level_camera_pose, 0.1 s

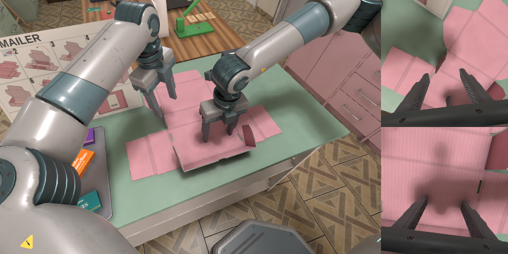R 94 538 346, 0 100 1, 94 0 33, 80. L -77 442 399, 11 99 5, 49 -10 87, 73. Base. Camera 552, 0 82 58, 100 0 0
R524634337500600501594500533080 L481611350511599505549490587073 B500500500

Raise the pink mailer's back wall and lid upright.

R524638337500600501594500533080 L479611349508600504529493595082
